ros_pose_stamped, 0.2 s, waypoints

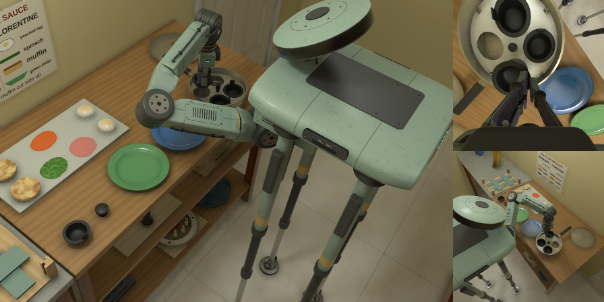R 536 -90 124, 0 0 -100, -70 71 0, 3. Base. Camera -202 970 1226, 33 -57 -75, -81 -58 9
pose: {position: {x: 0.5361, y: -0.0900, z: 0.1243}, orientation: {x: 0.378, y: -0.926, z: 0.000, w: 0.000}}
gripper: {position: 0.0031}
base: {forward: 0.0000, left: 0.0000, turn_left: 0.000}

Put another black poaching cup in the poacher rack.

pose: {position: {x: 0.5360, y: -0.0899, z: 0.0906}, orientation: {x: 0.381, y: -0.925, z: 0.001, w: 0.000}}
gripper: {position: 0.0000}
base: {forward: -0.0002, left: 0.0001, turn_left: 0.000}
